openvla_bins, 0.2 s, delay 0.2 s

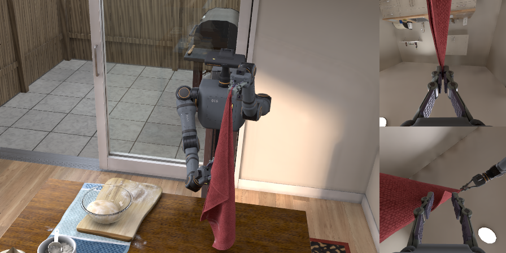R 125 168 1834, 47 -46 -75, -12 -88 46, 43. L 162 -137 1606, -36 45 -82, 93 20 -30, 2. Camera 1376, 4 -89 -46

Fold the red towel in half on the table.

128 122 123 128 128 128 103 128 128 128 128 128 128 0
